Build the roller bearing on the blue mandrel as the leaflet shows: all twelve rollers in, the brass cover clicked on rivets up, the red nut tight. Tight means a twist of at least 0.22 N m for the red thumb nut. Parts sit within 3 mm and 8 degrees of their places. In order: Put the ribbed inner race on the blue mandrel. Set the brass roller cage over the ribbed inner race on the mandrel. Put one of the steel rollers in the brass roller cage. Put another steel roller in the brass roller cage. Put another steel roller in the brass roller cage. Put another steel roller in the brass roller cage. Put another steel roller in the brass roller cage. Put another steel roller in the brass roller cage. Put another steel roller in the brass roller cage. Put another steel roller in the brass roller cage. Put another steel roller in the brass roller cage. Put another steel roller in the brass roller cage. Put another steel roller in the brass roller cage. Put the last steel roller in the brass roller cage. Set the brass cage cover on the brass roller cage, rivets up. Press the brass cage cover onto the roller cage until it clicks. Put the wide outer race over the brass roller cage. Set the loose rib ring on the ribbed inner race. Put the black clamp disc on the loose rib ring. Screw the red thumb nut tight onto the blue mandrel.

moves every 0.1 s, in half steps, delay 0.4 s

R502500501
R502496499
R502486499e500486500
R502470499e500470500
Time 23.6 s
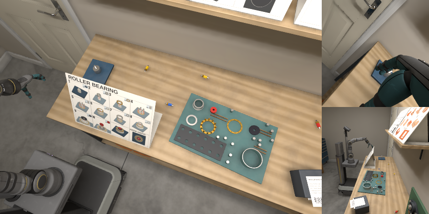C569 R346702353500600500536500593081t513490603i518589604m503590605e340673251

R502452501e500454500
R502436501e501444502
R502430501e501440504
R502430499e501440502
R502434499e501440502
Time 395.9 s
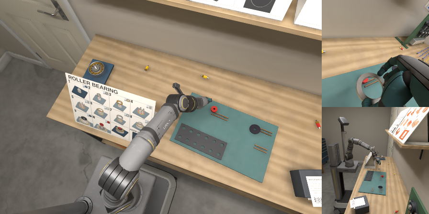C569 R532705337499597526600500504033t513509592i513570592m505538552e470642256

R462504542e505522535
R479502522e504512517
hold
hold
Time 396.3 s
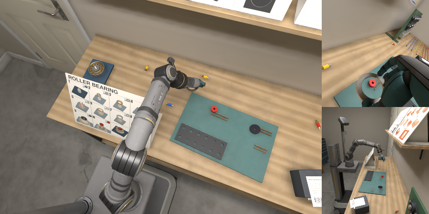C569 R523700353504597526599500485033t513509592i513570592m505538552e472649269

hold
hold
hold
hold
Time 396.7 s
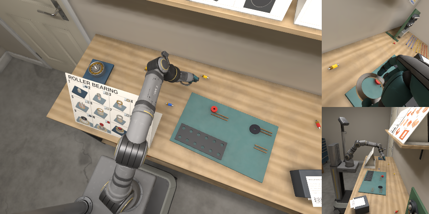C569 R520701358504597526599500483033t513509592i513570592m505538552e473650271

R503500497
hold
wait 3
B500502500
B500507500
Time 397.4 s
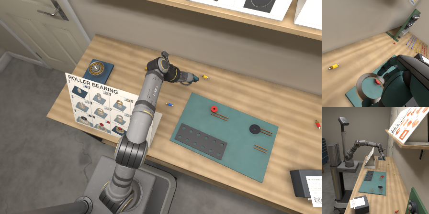C569 R520701357504597526599500484033t513509592i513570592m505538552e473650271

B500516500
B500526500
R497498503 B500535500
B500543500
B499550500
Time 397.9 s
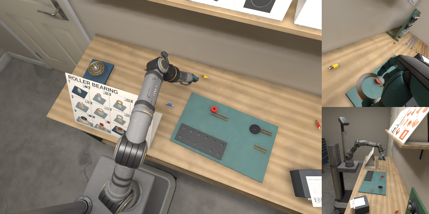C569 R518701358504596526599500484033t513509592i513570592m505538552e470650272

B499557500
B500563500
B500568500
B500572500
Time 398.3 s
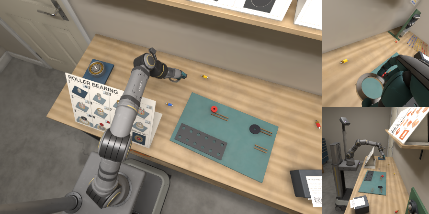C569 R502701364504597526599500484033t513509592i513570592m505538552e455650277

B499575500
B500577501
B499577501
B500577500
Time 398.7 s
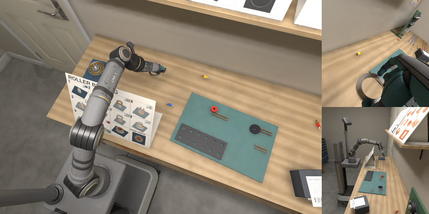C569 R477701373504597526599500484033t513509592i513570592m505538552e430650286

B499575500
B500572500
B499568500
B500563500
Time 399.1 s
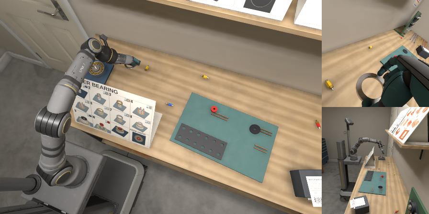C569 R448701384504597526599500484033t513509592i513570592m505538552e401650297

B500557500
B500551500
B500543500
B500535500
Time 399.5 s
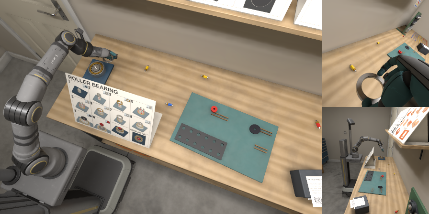C569 R422701393504597526599500484033t513509592i513570592m505538552e375650306

B500526500
B499517500
B500508500
hold
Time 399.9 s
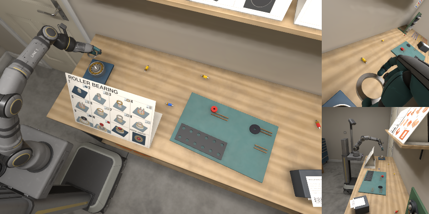C569 R405701399504597526599500484033t513509592i513570592m505538552e359650313

hold
hold
hold
R500526500t501505500i500494499
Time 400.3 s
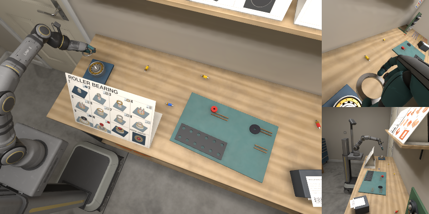C569 R401701401504597526599500484033t513509592i513570592m505538552e354650314

R500554500
R499594498
R496616498500502500500
R496616498
R496600498
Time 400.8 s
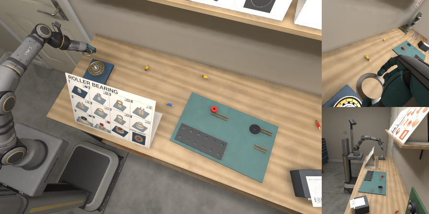C569 R401702401504597526599500484033t513509592i513570592m505538552e355650314

R497566500
R499536498
hold
hold
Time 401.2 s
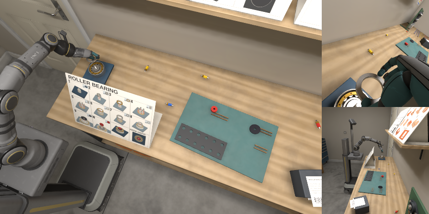C569 R401718401504597526599500483033t514508592i513570592m505538552e356653317

hold
hold
hold
hold
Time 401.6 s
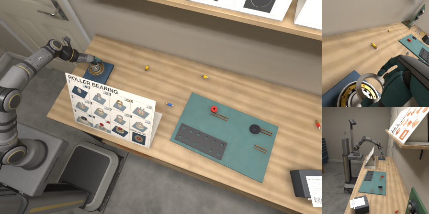C569 R401725401504597526599500483033t514508592i513570592m505538552e356653318

hold
hold
R493514501
R486526499
R486528499
Rt499505499
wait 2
R500500500
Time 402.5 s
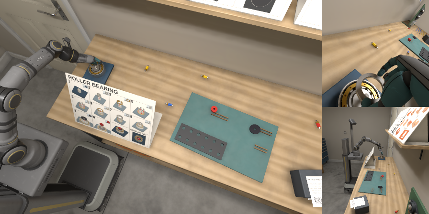C569 R399727401504597526599500483033t514508592i513570592m505538552e356654319

hold
R500502500
R502518499514500498500
R502536499526500497500
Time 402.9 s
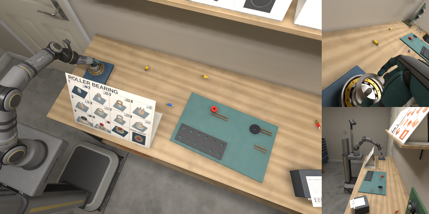C569 R399729400504597526599500483033t513508592i513570592m505538552e355654319

R500546497527500498500
R500544497e504500499
R499530498e506504501
Re506504501
hold
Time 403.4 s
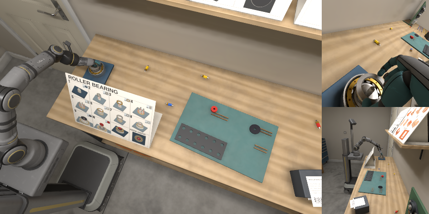C569 R399732401506594534598500483033t513508592i513570592m505538552e355653318

hold
hold
Rt500503500i501497500
R502498499t499500500i500499500
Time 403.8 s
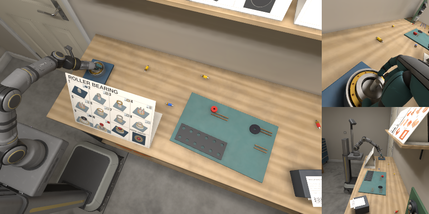C569 R398736401506592538599501483033t513508592i513570592m505538552e356654319

R502496499t500499501i500501501
R502494499t502498502i500502502
R500484500t501496504i500504504m500500502
R500476500i500503504m500499505
R500476500t499498502
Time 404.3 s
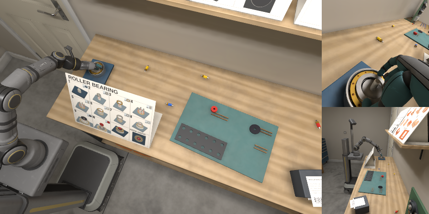C569 R399736401505592538599501483033t513508592i513570592m505538552e356654319

Ri500501501m500500505
Rm500500505
Rm500500505
hold
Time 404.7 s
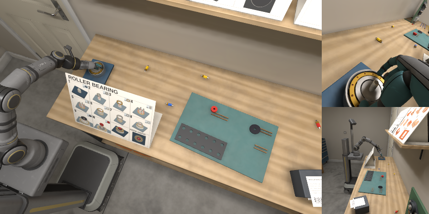C569 R398734401506592538599501483039t514504596i513574597m505537556e355653318

hold
R501476502502498499500t500501499i500499499
R501450502499492498500
R507422505496474495500
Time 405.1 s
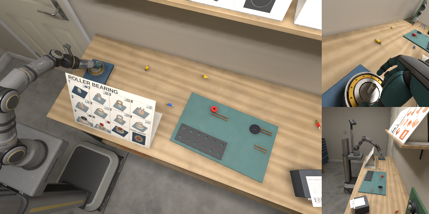C569 R398733400506592538599501483039t513504596i513574597m505537562e355653317

R510408510492454494500
R518408519490436490500
R522414526488428492500
R527424535487424490500
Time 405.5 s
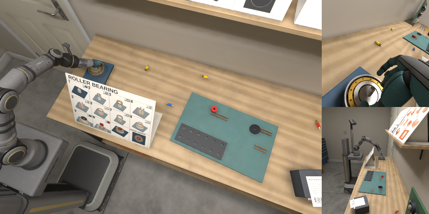C569 R399727401505592538599500486037t513505596i513573596m505537562e354651315

R530432540487424490500
R534440544488424489500e562526490
R537446545488422489500
R544450541488422489500
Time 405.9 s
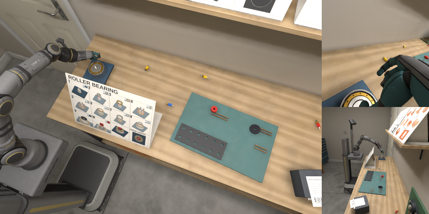C569 R401715404497595532598497520037t513505595i513573596m505537562e356648309

R551454530490422490500
R559460511490424490500
R563468492490424490500
R565480469490424490500
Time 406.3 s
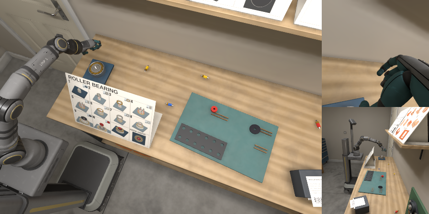C569 R406706410491597523582495556037t513505595i513573596m505537562e365653309

R564490452488422489500
R563500435488424489500
R560506425490426490500
R554508424492446494500
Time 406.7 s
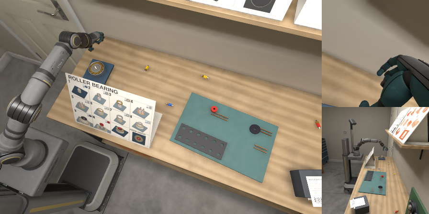C569 R414701410488599513555496584037t513505595i513573596m505537562e376662310

R545510432495466497500
R530506452
hold
hold
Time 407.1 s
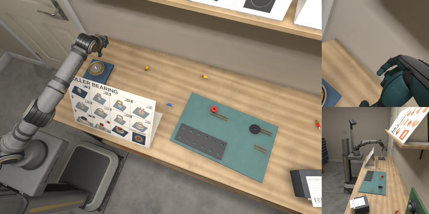C569 R423701400491600503520499598037t513505595i513573596m505537562e383670308

hold
hold
hold
R500500500 B500497500
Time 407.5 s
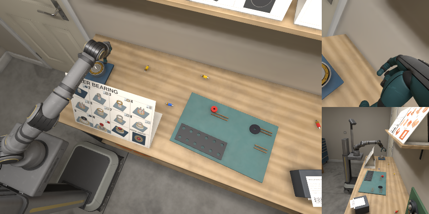C569 R427702394491600501513500599037t513505595i513573596m505537562e385671305

B500491500
B500483500
B500475500
B500468499
B500462499
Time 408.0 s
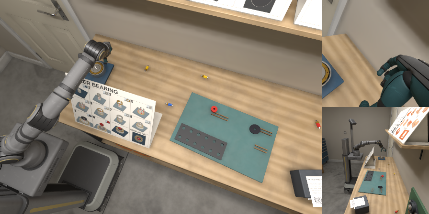C569 R428702394491600501513500599037t513505595i513573596m505537562e386671305

B500455499
B500449500
B500443500
B500439499
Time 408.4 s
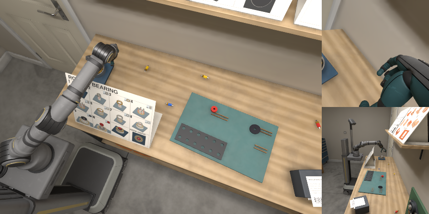C569 R439702389491600501514500599037t513505595i513573596m505537562e397671301

B500434499
B500430499
B500426499
B500424499
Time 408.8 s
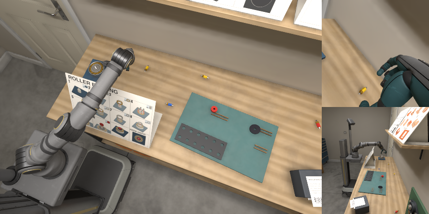C569 R460702381491600501514500599037t513505595i513573596m505537562e418671293

B500422499
B499421499
B499421499
B500421499
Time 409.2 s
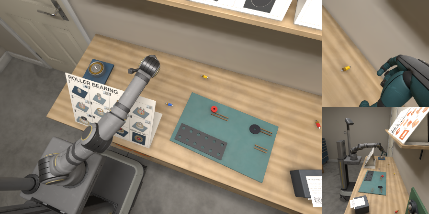C569 R487702371491600501514500599037t513505595i513573596m505537562e445671283

B500422499
B500423499
B500426499
B500429499
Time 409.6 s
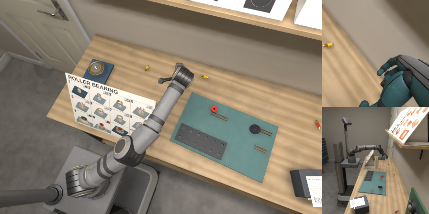C569 R517702359491600501514500599037t513505595i513573596m505537562e474671271

B500432499
B500436499
B500442499
B500448500
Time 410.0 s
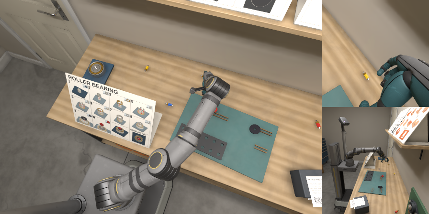C569 R546702349491600501515500599037t513505595i513573596m505537562e502671261

B500453500
B500459499
B500466499
B500473500
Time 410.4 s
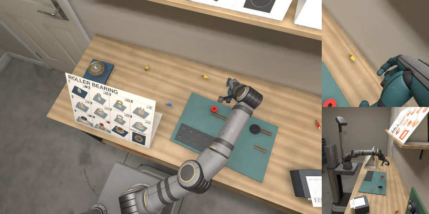C569 R568702340491600501515500599037t513505595i513573596m505537562e525671252

B500480500
B500488500
hold
hold
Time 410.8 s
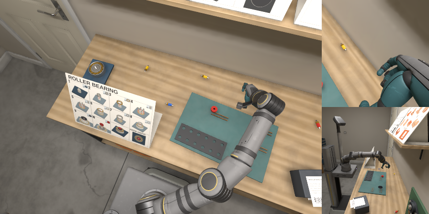C569 R582702334491600501515500599037t513505595i513573596m505537562e538671247

hold
hold
hold
hold
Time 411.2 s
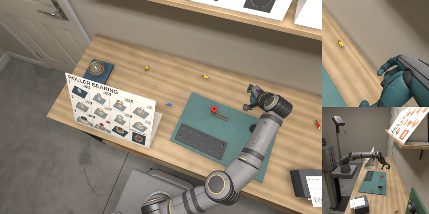C569 R584702333491600501515500599037t513505595i513573596m505537562e541671246

R511512488
R525528474
R543552452
R559570434
R573588419
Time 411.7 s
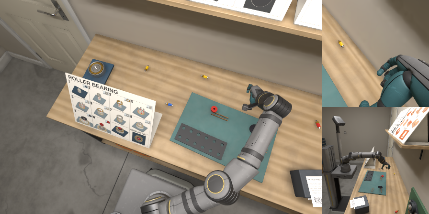C569 R584702333491600501515500599037t513505595i513573596m505537562e541671246

R581596410
R579596411
R573590416
R561576432
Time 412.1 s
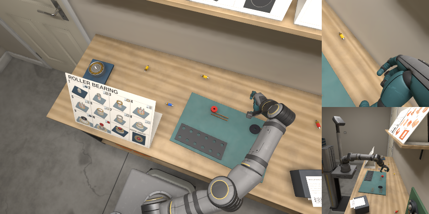C569 R592711325491600501515500599037t513505595i513573596m505537562e545673239

R547558447
R530536467
hold
hold
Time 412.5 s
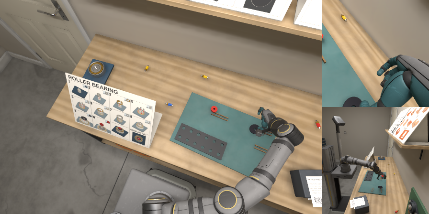C569 R603725312491600501515500599037t513505595i513573596m505537562e549679232

hold
hold
hold
R498520507
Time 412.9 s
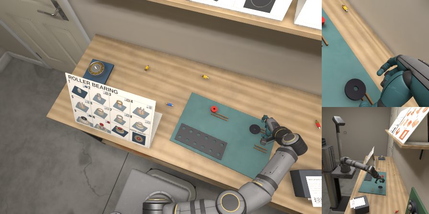C569 R607730308491600501515500599037t513505595i513573596m505537562e550682231

R495540512
R492564518
R490574519
R489574518
R490568513e508530501
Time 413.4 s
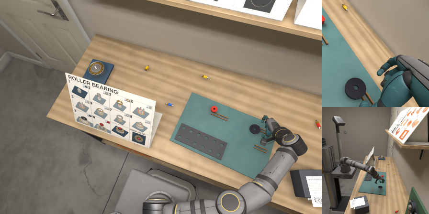C569 R607732308491600501515500599037t513505595i513573596m505537562e550683231

R494548508e506524498
hold
hold
hold
